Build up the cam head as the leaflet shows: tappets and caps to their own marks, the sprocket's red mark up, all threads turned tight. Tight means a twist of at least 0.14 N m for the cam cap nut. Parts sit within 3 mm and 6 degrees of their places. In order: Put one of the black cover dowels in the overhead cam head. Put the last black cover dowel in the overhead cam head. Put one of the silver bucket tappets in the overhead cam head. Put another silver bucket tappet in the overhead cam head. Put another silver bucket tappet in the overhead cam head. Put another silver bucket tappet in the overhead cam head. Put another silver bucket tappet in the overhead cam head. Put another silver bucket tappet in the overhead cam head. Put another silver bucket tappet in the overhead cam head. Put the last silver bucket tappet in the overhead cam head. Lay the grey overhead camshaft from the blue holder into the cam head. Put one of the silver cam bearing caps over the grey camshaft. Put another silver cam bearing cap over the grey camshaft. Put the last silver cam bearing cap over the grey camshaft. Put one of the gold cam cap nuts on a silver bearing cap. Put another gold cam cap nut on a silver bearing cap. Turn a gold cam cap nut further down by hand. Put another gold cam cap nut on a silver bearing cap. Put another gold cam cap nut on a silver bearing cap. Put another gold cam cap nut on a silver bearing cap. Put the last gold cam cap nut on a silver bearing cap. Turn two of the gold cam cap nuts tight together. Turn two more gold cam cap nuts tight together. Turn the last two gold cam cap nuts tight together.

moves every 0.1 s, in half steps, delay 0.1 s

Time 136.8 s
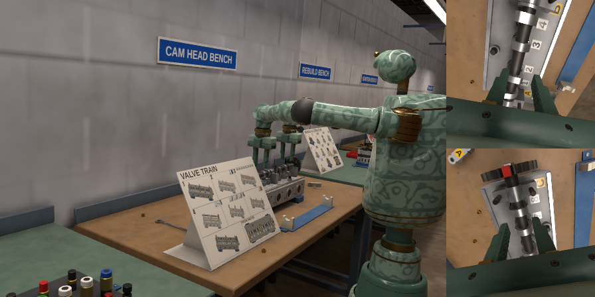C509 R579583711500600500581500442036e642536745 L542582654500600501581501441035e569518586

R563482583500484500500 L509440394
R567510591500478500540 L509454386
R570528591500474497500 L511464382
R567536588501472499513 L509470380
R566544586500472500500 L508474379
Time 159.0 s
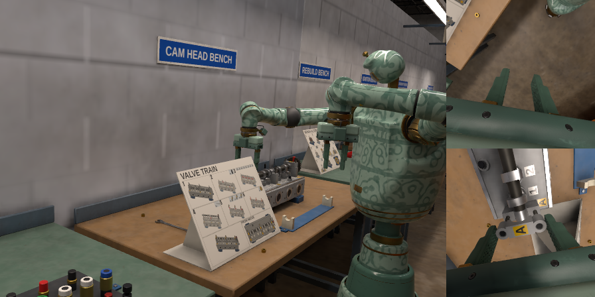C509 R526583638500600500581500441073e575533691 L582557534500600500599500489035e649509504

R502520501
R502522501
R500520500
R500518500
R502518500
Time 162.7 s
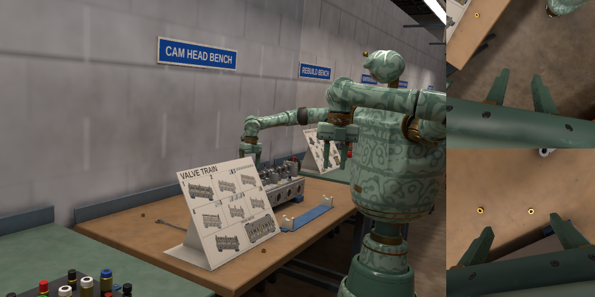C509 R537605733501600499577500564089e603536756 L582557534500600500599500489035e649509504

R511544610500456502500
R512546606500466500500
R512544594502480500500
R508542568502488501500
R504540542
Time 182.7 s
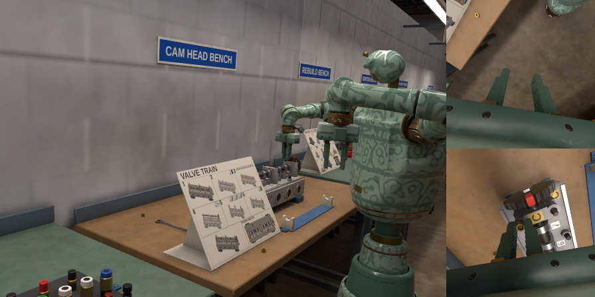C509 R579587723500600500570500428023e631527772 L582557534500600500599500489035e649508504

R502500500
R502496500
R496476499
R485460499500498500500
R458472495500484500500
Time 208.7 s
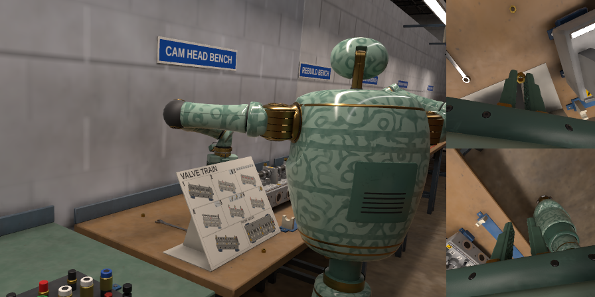C509 R672557661500600499557500418022e720521611 L504599623500600502593499536012e464526564

L545444518500404498500e509484533
L548448520500404498500e516482544
L552456521500404500500
L559462524500406500500
L570472527500416498500
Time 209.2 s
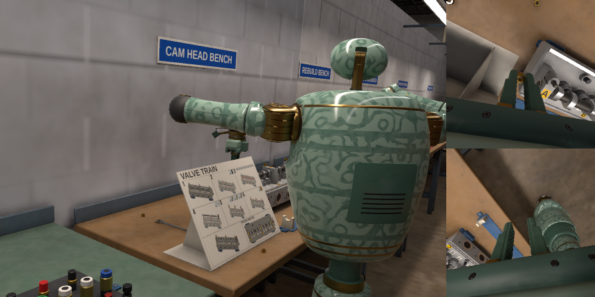C509 R672557661500600499557500418022e720521611 L516585628500600501528499596012e468522574

L572484527500432498500
L556502522502458500500
L534516513502484500500
L513514505
L502506500500498500500
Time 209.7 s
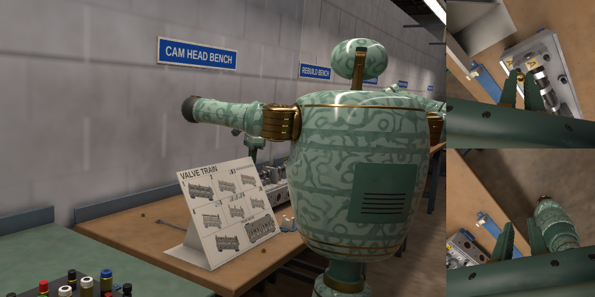C509 R672557661500600499557500418022e720521611 L532582634500600500476499597012e475524589

hold
hold
L501502496500502498500
L500506492
L501506494
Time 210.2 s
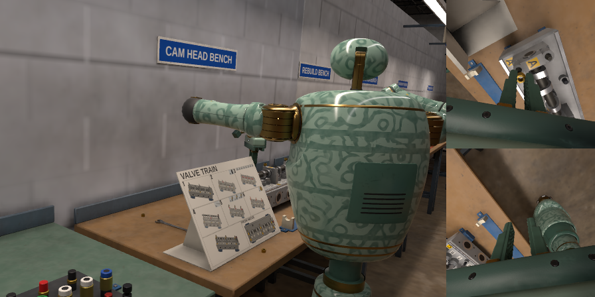C509 R672557661500600499557500418022e720521611 L533584634500600500476500597012e476524589

L502508498
L500510500
L500512500
L500512498
L500508498
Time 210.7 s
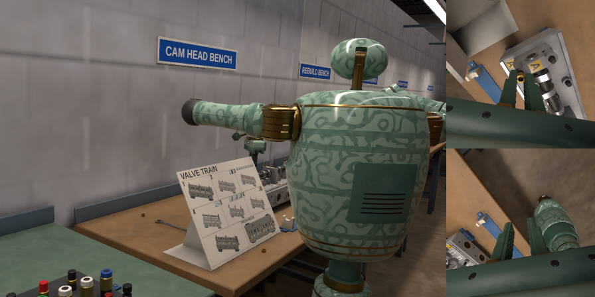C509 R672557661500600499557500418022e720521611 L533586633501600500476500597012e475526588

L500504500
hold
hold
L500504500500546500500
L500504500500592500500
L500504500500608500500
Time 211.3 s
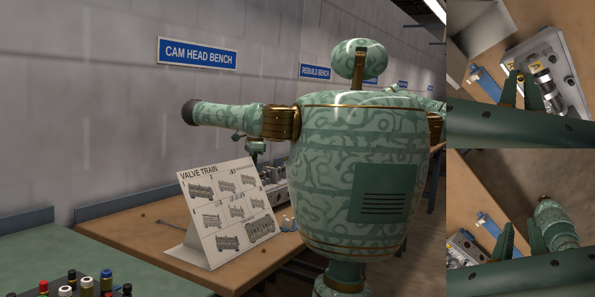C509 R672557661500600499557500418022e720521611 L533587633501600500490500599012e475526588

L500504500500610500500e502478502
L500504500500612500500
L500504500500612500500
L500504500500612500500
L500504500500612500500
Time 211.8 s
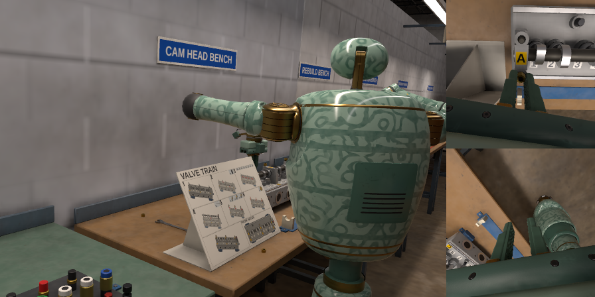C509 R672557661500600499557500418022e720521611 L533587633501600500581499559012e476520589

L500504500500612500500
L500504500500610500500
L500504500500610500500
L500504500500612500500e505482503
L500504500500612500500
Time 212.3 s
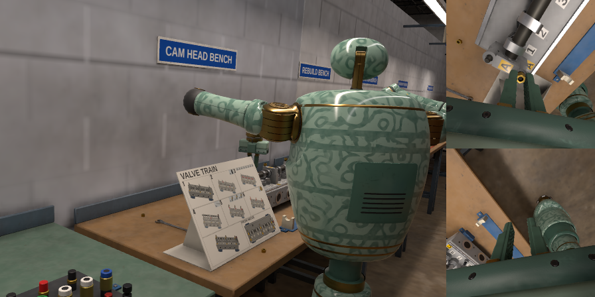C509 R672557661500600499557500418022e720521611 L533587633501600500591499459012e477517589

L500504500500610500500
L500504500500610500500
L500504500500612500500
L500504500500612500500
L500504500500612500500
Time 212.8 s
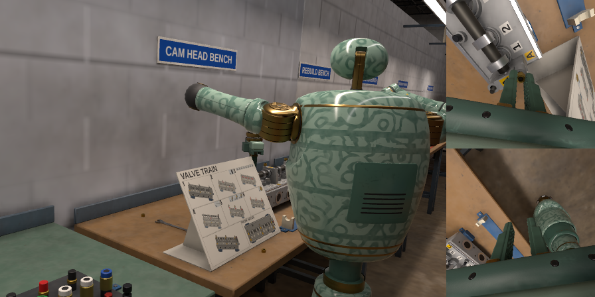C509 R672557661500600499557500418022e720521611 L533587633500600500509500400012e478512590

L500504500500610500500e507482503
L500504500500610500500
L500504500500612500500
L500504500500612500500
L500504500500612500500
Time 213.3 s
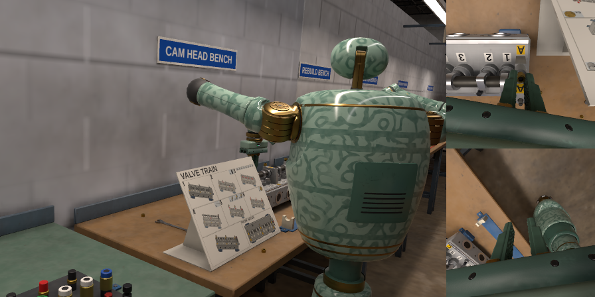C509 R672557661500600499557500418022e720521611 L533587633501600500418501443012e479508590

L500504500500602500500
L500504500500564500500
hold
L500504500500504500500
hold
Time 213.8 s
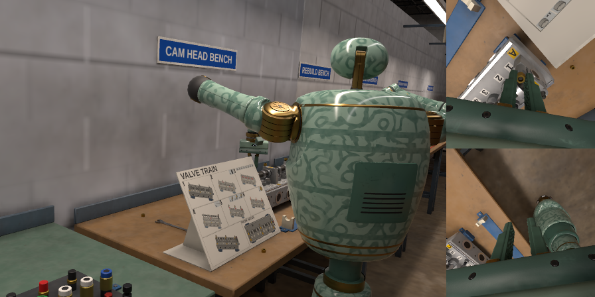C509 R672557661500600499557500418022e720521611 L533587633501600500400501510012e480506590

L500500500
hold
hold
hold
L500500500500500500510
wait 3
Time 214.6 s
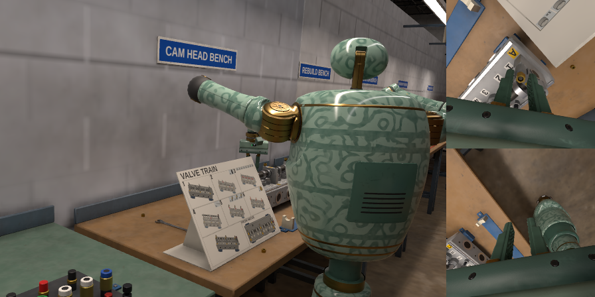C509 R672557661500600499557500418022e720521611 L533587633501600500401501510022e480506590

L500498498
L492484500
L480466504
L451460509500488500500
L419466514498476500500
L399484517498462500500
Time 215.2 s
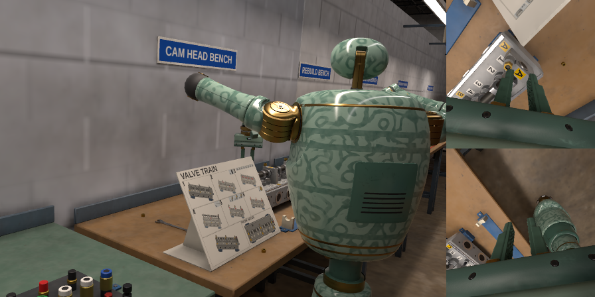C509 R672557661500600499557500418022e720521611 L525580635501600500400501504022e477504586

L389504519500450500505
L391530519500444502500
L399554517498442502500
L415576515500442502500
L431592514500444502500
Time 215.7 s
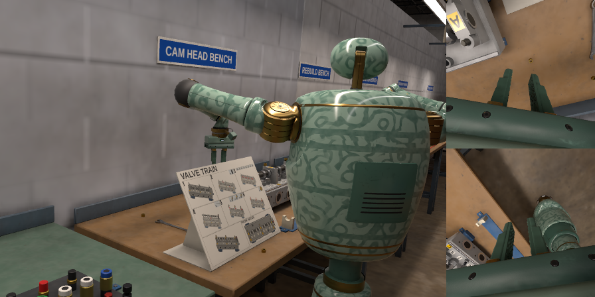C509 R672557661500600499557500418022e720521611 L497588641501600499410501456027e470510576

L451604509500450502500
L468610505500458502500
L482606502500474502500
L492596500502488502500
L498576500
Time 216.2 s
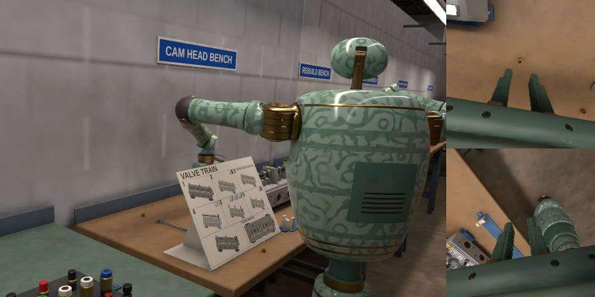C509 R672557661500600499557500418022e720521611 L486616643501600499432499427027e471524581

L502556500
L502532500
hold
hold
hold
